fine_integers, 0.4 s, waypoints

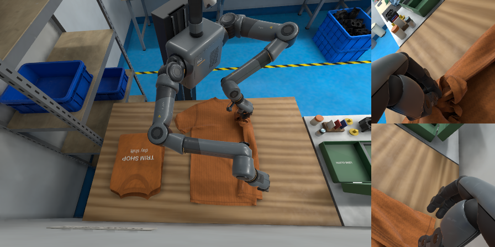R 649 -294 131, -7 -3 -100, 88 47 -8, 40, tips 17 19 124, 26 75 125, 6 75 124, -15 75 121. L 409 -11 84, -5 -2 -100, -85 -52 5, 0, tips 17 -52 118, 24 -56 124, 6 -59 125, -13 -52 121. Base. Camera 565 -568 957, -38 30 -87, 73 68 -8
64899,-29443,13146,-15890,-26531,1006,3985,1677,1852,12369,2605,7471,12517,560,7503,12447,-1509,7498,12101,40852,-1079,8418,26967,-15221,-473,0,1731,-5202,11766,2434,-5629,12394,560,-5896,12506,-1298,-5168,12108,0,0,0

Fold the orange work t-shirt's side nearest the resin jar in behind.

64971,-29439,13132,-15891,-26530,1000,3994,1695,1809,12371,2578,7481,12514,560,7478,12441,-1483,7507,12097,38495,-3341,5156,27346,-14004,-622,0,2239,-7377,10429,2236,-3622,11419,560,-4511,11858,-1314,-5240,12104,-2,0,0
